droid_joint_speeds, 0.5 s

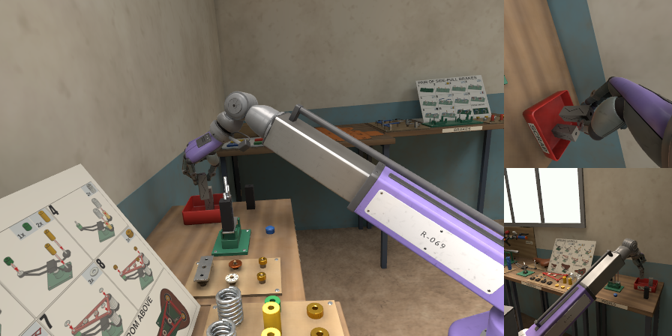R joints 43 122 213 11 -77 -54, 596 -480 942, 3 -47 -88, 100 6 0, 19, tips 15 29 122, 24 63 123, 7 63 123, -8 28 65, -16 30 57. Torso joints 263. Base. Camera 632 365 1181, -20 -94 -26, -97 23 -9

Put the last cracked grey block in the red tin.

[0.00, -0.08, -0.031, 0.02, 0.08, -0.03, 0.96, 0.000, 0.000, 0.000, 0.000, 0.000, 0.000, 0.000, 0.000, 0.000, 0.000, 0.000, 0.000, 0.000, 0.000, 0.000, 0.000, 0.000, 0.000, 0.000]
